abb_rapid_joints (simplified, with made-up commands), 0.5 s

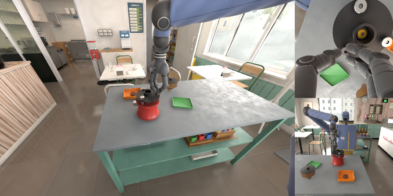R joints 138 32 -118 116 -74 35 136, 651 -142 1038, 0 0 -100, 85 53 0, 8, tips 0 -16 176, 15 13 177, -15 15 178. Torso joints 501. Camera 143 -15 1334, 82 -10 -57, -12 -99 0
MoveAbsJ [137.8,32.3,-117.5,115.6,-73.5,35.3,136.4], v10, fine, tool0;
g_MoveTo 7.8;
Set_thumb [0.0,-16.1,175.6];
Set_index [15.2,13.2,177.4];
Set_middle [-15.2,15.2,178.0];
Set_torso [500.7];

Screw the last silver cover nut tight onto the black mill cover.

MoveAbsJ [140.6,31.0,-121.9,115.4,-69.6,36.8,84.6], v40, fine, tool0;
g_MoveTo 12.4;
Set_thumb [0.0,-18.5,176.7];
Set_index [15.2,16.2,177.4];
Set_middle [-15.2,16.6,178.1];
